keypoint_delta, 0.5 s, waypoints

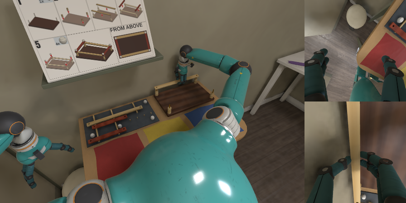R 165 629 857, -6 98 18, 41 19 -89, 17, tips 0 -17 146, 12 17 147, -12 17 146. L -375 535 239, 0 100 1, 60 -1 80, 126, tips 0 75 145, 12 -74 147, -12 -74 147. Base. Camera 719, -2 69 72, 100 3 0

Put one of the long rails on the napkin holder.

R500512500507502486494496512t500514494i500487496m500487495 B500500500
